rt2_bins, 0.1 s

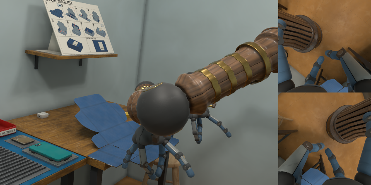R 448 -213 822, -28 -4 -96, -13 99 0, 10, tips 0 -14 179, 140 0 161, 0 15 179, -140 0 161. L 454 239 822, -28 4 -96, 16 99 0, 10, tips 0 15 179, 140 0 160, 0 -15 179, -140 0 161. Base. Camera 78 1113 1309, 47 -86 -21, -86 -50 11

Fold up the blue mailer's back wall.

0 131 132 128 128 128 128 242 128 128 128 128 128 128 128 128 128 128 128 128 132 131 127 128 128 128 242 128 128 128 128 128 128 128 128 128 128 128 128 128 128 128
